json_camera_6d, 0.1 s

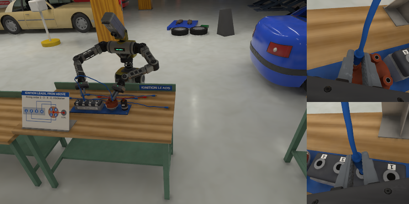R -619 -63 1737, 24 88 -42, -97 18 -17, 16. L -344 -35 1680, -45 86 -24, -81 -28 52, 15. Base. Camera 1013, -6 -83 -55
{"right": {"position": [-0.619, -0.063, 1.737], "rotation": [0.075, -0.443, -0.893, -0.969, 0.180, -0.171], "gripper": 0.016}, "left": {"position": [-0.344, -0.035, 1.680], "rotation": [-0.378, -0.427, -0.822, -0.807, -0.284, 0.518], "gripper": 0.015}, "base": [0.000, 0.000, 0.000]}

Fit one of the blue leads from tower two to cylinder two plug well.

{"right": {"position": [-0.619, -0.055, 1.742], "rotation": [0.078, -0.437, -0.896, -0.969, 0.178, -0.172], "gripper": 0.000}, "left": {"position": [-0.343, -0.028, 1.685], "rotation": [-0.378, -0.424, -0.823, -0.807, -0.284, 0.518], "gripper": 0.000}, "base": [0.000, 0.000, 0.000]}
